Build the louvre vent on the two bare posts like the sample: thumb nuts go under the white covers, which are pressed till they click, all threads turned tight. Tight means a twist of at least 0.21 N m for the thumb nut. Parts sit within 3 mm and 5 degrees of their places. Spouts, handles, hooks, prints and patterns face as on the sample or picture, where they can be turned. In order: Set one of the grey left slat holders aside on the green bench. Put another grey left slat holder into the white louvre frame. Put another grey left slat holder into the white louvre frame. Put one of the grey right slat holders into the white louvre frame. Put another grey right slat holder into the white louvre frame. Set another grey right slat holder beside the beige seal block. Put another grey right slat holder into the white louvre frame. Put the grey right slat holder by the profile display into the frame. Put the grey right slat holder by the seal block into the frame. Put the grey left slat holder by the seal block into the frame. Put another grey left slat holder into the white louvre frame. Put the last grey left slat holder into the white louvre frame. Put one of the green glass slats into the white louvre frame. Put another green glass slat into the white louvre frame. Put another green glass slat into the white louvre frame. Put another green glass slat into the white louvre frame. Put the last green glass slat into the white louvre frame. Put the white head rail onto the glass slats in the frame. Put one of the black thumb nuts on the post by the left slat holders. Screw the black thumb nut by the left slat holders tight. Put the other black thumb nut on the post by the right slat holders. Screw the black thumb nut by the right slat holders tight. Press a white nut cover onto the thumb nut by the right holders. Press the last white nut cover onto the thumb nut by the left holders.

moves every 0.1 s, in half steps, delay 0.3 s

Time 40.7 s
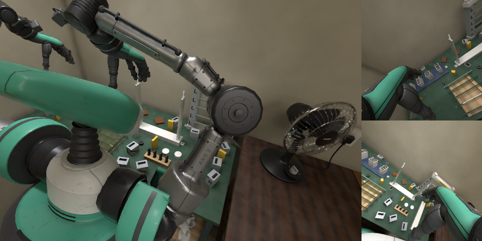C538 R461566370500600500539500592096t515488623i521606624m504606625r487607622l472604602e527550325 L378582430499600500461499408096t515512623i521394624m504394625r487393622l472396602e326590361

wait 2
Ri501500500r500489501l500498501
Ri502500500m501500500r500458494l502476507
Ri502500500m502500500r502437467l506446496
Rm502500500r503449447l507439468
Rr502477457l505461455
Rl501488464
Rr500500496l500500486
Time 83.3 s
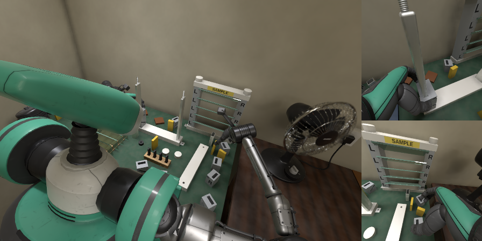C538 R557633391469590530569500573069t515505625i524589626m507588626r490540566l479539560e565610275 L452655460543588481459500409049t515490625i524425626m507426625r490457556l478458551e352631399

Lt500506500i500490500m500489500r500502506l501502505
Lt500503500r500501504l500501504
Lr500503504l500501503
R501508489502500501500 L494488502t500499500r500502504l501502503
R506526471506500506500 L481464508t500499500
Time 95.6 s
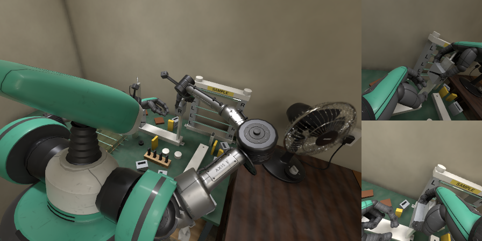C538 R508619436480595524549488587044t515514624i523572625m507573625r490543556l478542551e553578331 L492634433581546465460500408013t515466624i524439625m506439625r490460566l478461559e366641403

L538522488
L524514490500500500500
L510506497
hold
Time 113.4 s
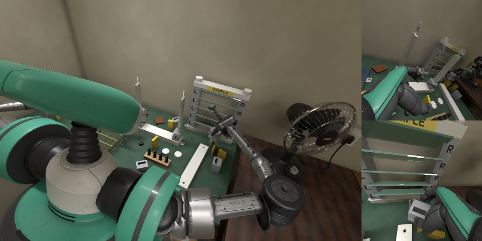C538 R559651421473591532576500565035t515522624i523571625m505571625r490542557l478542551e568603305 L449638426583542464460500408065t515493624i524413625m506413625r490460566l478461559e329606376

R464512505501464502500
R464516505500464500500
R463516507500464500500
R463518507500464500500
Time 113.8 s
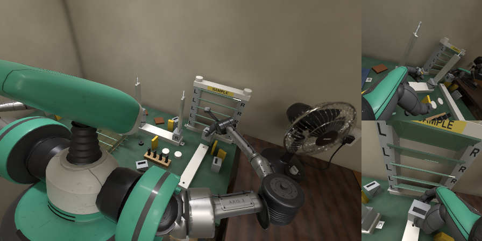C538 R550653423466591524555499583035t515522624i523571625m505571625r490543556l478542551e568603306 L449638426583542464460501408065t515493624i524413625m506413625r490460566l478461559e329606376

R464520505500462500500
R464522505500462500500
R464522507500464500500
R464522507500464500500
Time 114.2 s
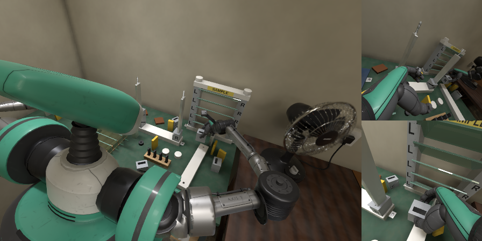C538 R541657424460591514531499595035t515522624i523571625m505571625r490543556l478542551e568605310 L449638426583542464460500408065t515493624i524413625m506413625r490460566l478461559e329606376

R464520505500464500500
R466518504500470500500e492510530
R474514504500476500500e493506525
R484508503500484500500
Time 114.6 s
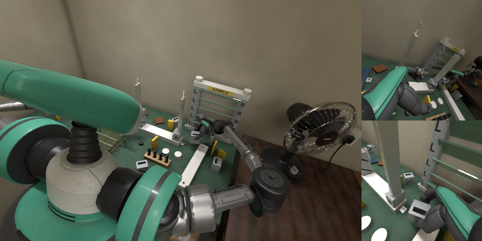C538 R534662425458591502504500600035t515522624i523571625m505571625r490543556l478542551e567608316 L449638426583542464460500408065t515493624i524413625m506413625r490460566l478461559e329606376

hold
hold
hold
hold
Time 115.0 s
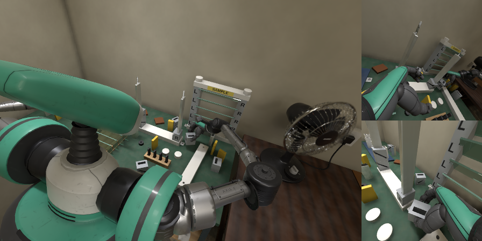C538 R528665425459591494486500599035t515522624i523571625m505571625r490543556l478542551e565610322 L449638426583542464460500408065t515493624i524413625m506413625r490460566l478461559e329606376

R500524500
R499548498
R498550499
R498536499
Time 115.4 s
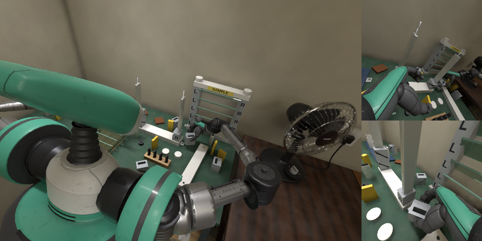C538 R528665425459591494485500599035t515522624i523571625m505571625r490543556l478542551e565610322 L449638426583542464460501408065t515493624i524413625m506413625r490460566l478461559e329606376

R499524498
R499516498
R499514498
hold
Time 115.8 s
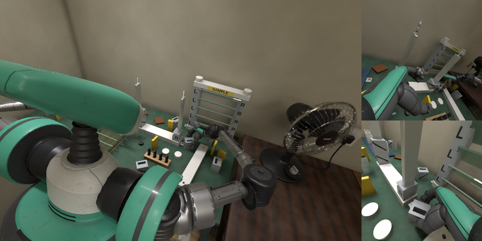C538 R527674425458591494485500599035t515521624i523571625m505571625r490543556l478542551e565614323 L450638426583542464460500408065t515493624i524413625m506413625r490460566l478461559e329606376

hold
R501500502500500500500
hold
hold
hold
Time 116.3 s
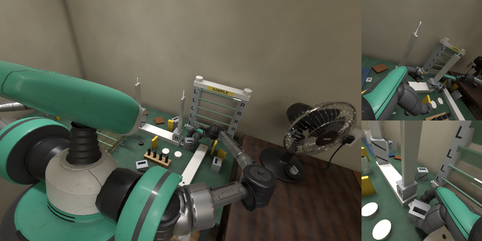C538 R528675425458591495486499599035t515521624i524571625m506571625r490543556l478542551e565615323 L449638425583542464460501408065t515493624i524413625m506413625r490460566l478461559e329606376

hold
R500500500500500500500
hold
hold
hold
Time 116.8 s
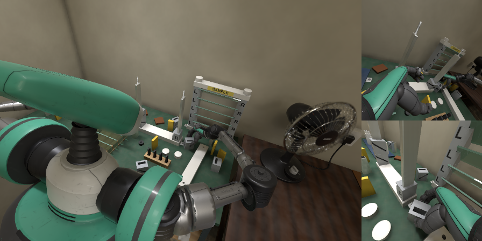C538 R528674426458591495486499599035t515521624i524571625m506571625r490543556l478542551e565615323 L449638425583542464460501408065t515493624i524413625m506413625r490460566l478461559e329606376

Rt502532490i498483496m500484495
Rt501513498i499494499m500494499
Rt500499500i500501500m500501500
Rt500499500i500501500
Rt500499500i500502500m500502500
Rt500499500i500502500m500502500
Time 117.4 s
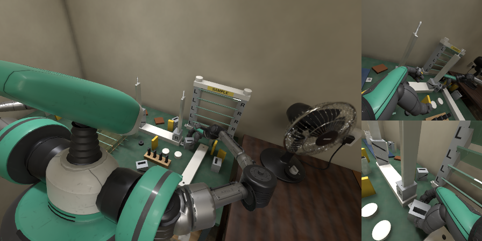C538 R528674426458590495486499599036t515521624i523571625m506572626r490543556l478542551e565615323 L449638425583542464460501408065t515493624i524413625m506413625r490460566l478461559e329606376

Rt500495500i500505500m500505500r500500501l500500501
Rt500490500i500510500m500510500r500500503l501498503
Rt500487500i500514500m500514500r500499504l501497504
Rr500498507l500499503
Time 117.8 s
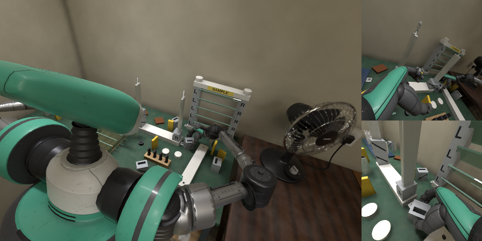C538 R528675426458591495486499599041t515518625i524574625m506574626r490543556l478542551e565615323 L449638426583542464460500408065t515493624i524413625m506413625r490460566l478461559e329606376

Rl500499502
Rr500500503l500500502
R502496499r500500502
R513478500498500499500r500500502l500500502
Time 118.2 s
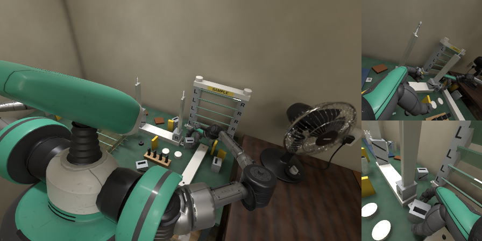C538 R528674426458591495486499599068t514506625i524588626m506588626r490541562l478540555e565615323 L449638426583542464460500408065t515493624i524413625m506413625r490460566l478461559e329606376

R523458501
R527446498500510500500l500500502
R524446495500522500500r500500501
R514460491501532502500
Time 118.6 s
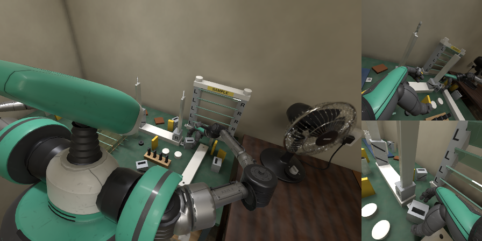C538 R529671426458591494486500599070t515504625i524589625m506589625r490540565l478540557e565614322 L449638426583542464460500408065t515493624i524413625m506413625r490460566l478461559e329606376

R503480489501536502500l501500501
R496494487501538502500e506476471
R494496487501538502500
R496496487501538502500
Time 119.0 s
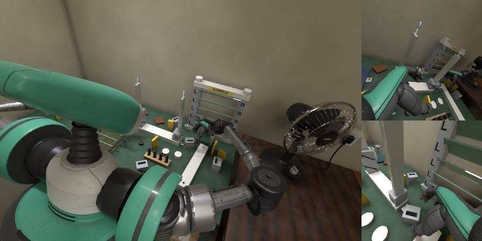C538 R533662425457590502503499600070t515504625i524589625m506589625r490540566l478540559e567610317 L449638425583542464460501408065t515493624i524413625m506413625r490460566l478461559e329606376

R494496487499538502500
R494498487498538501500
R494496487500538500500
R494496487501538502500
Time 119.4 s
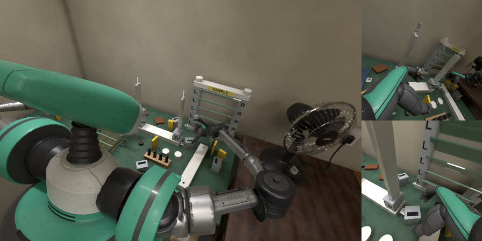C538 R533662422459590514531499595070t515504625i524589625m506589625r490540566l479540559e568606311 L449638426583542464460500408065t515493624i524413625m506413625r490460566l478461559e329606376

R495496489501538502500
R495498489501540502500e499498509
R495496489501540502500e498496513
R495496489500538500500e497494518
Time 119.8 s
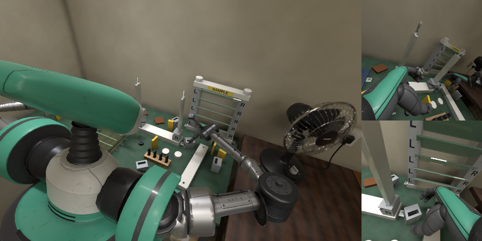C538 R532661420463590525556500583070t515504625i524589625m506589625r490540566l479540559e568605309 L449638426583542464460500408065t515493624i524413625m506413625r490460566l478461559e329606376

R493496490500538500500e496494522
R492498488501538502500e494496527
R494498487502538501500e494496527
R495496489502538499500
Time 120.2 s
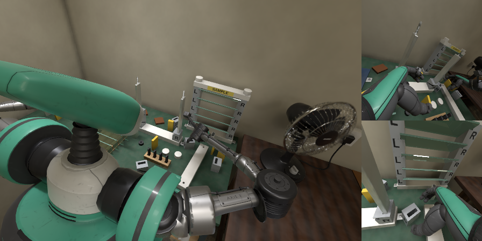C538 R531660418472589535577500563070t515504625i524589625m506589625r490540566l479540559e568605311 L449638426583542464460500408065t515493624i524413625m506413625r490460566l478461559e329606376

R493496490500538500500
R493496490500536500500
R493498490500534500500
R496498493500528500500
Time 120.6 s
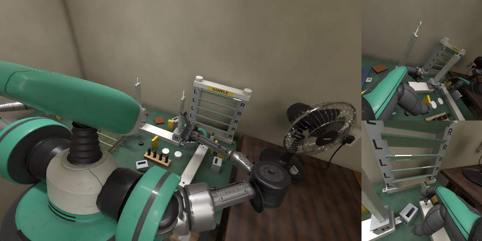C538 R530660416482588543592499539070t515504625i524589625m506589625r490540566l479540559e566604317 L449638426583542464460500408065t515493624i524413625m506413625r490460566l478461559e329606376

R496498495500520500500
hold
hold
R500500500500500500500
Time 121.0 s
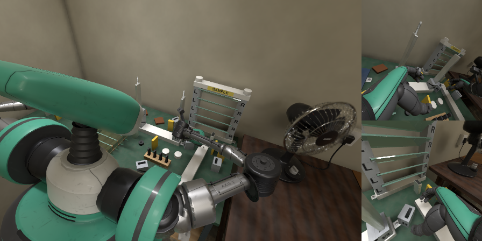C538 R529659414492588546599500517070t515504625i524589625m506589625r490540566l479540559e564604325 L449638426583542464460500408065t515493624i524413625m506413625r490460566l478461559e329606376

hold
R501502502t500501500i500499500m501498500
R500522513499500504500t501502500e493502512
R498544528496500507500t501512500i500494500m500494499r500500498l500500499
R497552532496498507500t501500500i500499500m500499500r500499500l500499500
R497552530499498504500t500499500m500501500
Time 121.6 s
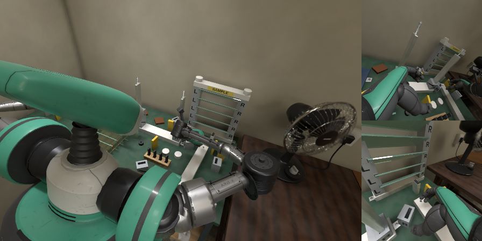C538 R529659414494588547599500514070t515504625i524589625m506589626r490540566l479540559e563604326 L449638426583542464460500408065t515493624i524413625m506413625r490460566l478461559e329606376

R495546525501500502500r500500501
R494540521
R497524511
hold
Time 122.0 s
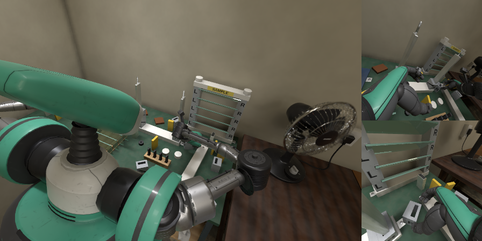C538 R528669420489589545599505515063t515508625i524586625m506586625r490540566l479539559e561607331 L449638426583542464460500408065t515493624i524413625m506413625r490460566l478461559e329606376

R500500500
hold
Rt500501500i500498500m500498500
Rt500504500i500495500m500495500
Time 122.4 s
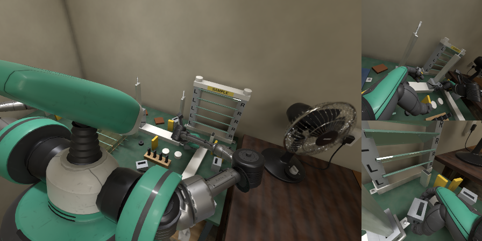C538 R528675423489589545599505515065t515507625i524587625m506587625r490540566l479539559e560610334 L449638426583542464460500408065t515493624i524413625m506413625r490460566l478461559e329606376

hold
Ri500495500m500495500
Rt500503500i500495500m500495500
Rt500503500i500495500m500495500
Rt500504500i500495500m500495500
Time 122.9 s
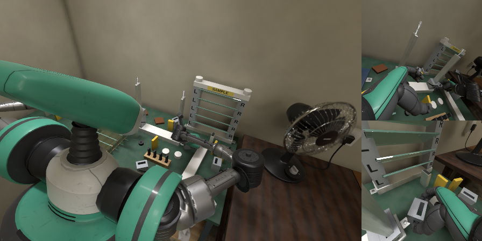C538 R528675423489589545599505515059t515510625i524583625m506583625r490540566l479539559e560610334 L449638426583542464460500408065t515493624i524413625m506413625r490460566l478461559e329606376

Rt500504500i500495500m500495500
Rt500499500i500499500m500499500
Rt500514498i499494499m500494498r500500498
Rt502529494i499487497m499488496r500500497l501501498
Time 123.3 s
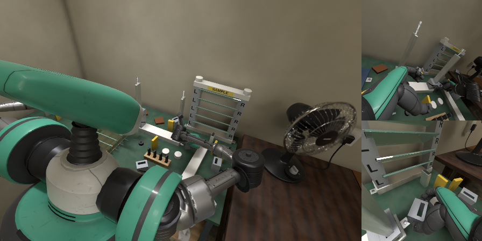C538 R528675423489589545599505515050t515512625i524577626m506577625r490540566l479539559e560610334 L449638426583542464460500408065t515493624i524413625m506413625r490460566l478461559e329606376

Rt503541488i498481496m499482494
R500496500i498481495m499482494r500500497l501501497e500490500
R500470500t504540488i498478495m500479494r500500497e503480495
R500436500r500500497l500500498e507472488
R500414500500498500500r500500497l500500498e507466483
R500408500500496500500e507464481
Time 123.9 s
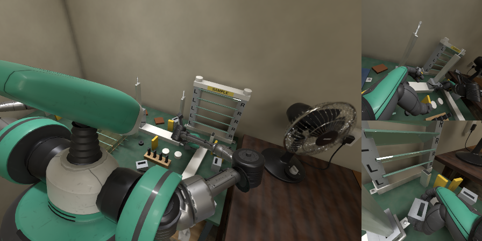C538 R528675423489589545599505514046t515515624i523576625m506576625r490540563l479540557e560610335 L449638426583542464460500408065t515493624i524413625m506413625r490460566l478461559e329606376

R501402502500490500500t503541487m499480493r500501497l500501498e507464477
R501400502500484500500e505462475
R501400504500474500500r500501498l500501498
R500402506501466498500
